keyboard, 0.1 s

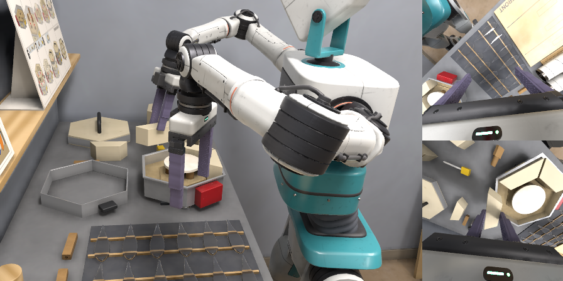R -136 462 1161, -21 97 -14, 56 1 -83, 39. L -13 417 717, 0 100 0, -36 1 -93, 128. Base. Camera 1493, 3 40 92, 100 -7 0

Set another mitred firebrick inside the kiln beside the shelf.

R> d7 r1 s3 q1 x10
